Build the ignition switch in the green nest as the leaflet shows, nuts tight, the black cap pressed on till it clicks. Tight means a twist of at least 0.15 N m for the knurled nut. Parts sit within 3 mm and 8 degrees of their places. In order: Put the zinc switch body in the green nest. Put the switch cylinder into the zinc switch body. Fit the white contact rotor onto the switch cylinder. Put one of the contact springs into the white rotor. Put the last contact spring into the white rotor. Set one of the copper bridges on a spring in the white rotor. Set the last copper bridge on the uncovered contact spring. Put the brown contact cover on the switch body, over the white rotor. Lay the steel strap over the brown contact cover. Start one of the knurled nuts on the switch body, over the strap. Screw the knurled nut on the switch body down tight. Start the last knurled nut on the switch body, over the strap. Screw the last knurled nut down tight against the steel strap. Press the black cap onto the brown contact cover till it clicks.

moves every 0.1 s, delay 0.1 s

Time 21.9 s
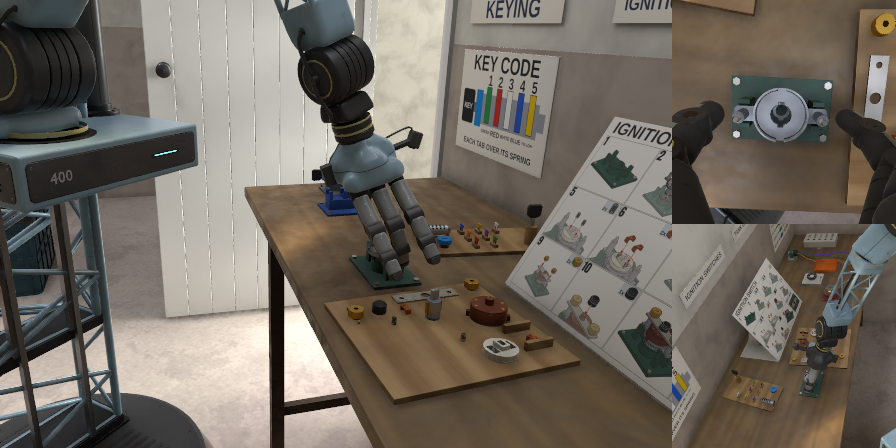C519 R524578459532594511530501405111t500429677i530615664m500563678r470618663e448411448

R500494500t500501499i500507495r500504496
R500489500t500502499i500505496m500501500r500502498
R500489500t500503500
Rr500503497
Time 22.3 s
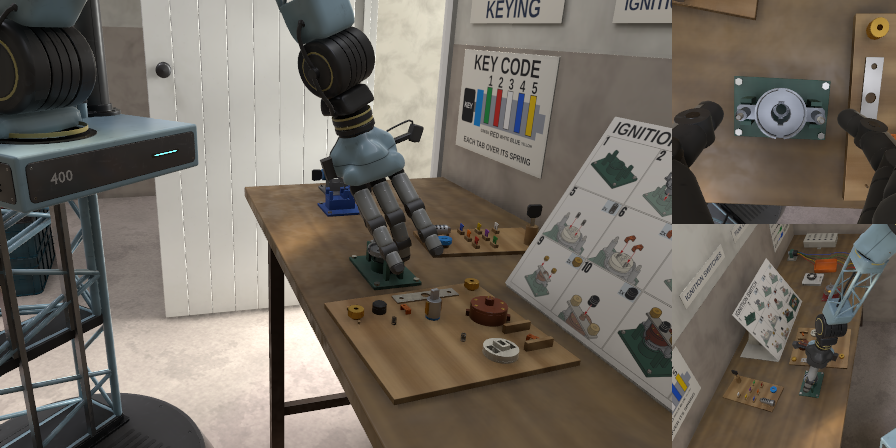C519 R524576459532594511530501405112t500429676i530623659m500564678r470620661e446410450

Rt500503500i500501499r500505496
Rt500503500
hold
R500494498500503501500t500503500m500496500r500503497
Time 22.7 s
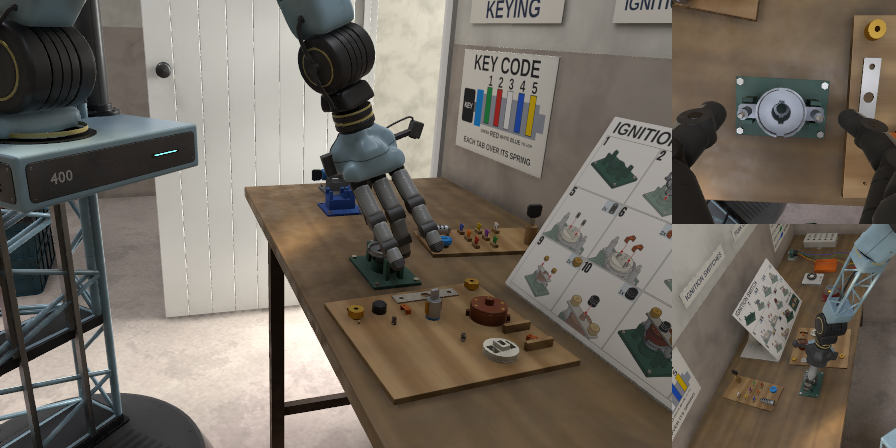C519 R524574460532594511530501405109t500432676i530624657m500564678r470622660e445409451

R502484495500507503500t500506500m500493500e489492520
R504476492500511504500t500509500m500490500e485489525
R506480483499518504500t500511500m500489500e490492525
R509486476499524503500t500509500m500488500e496496523
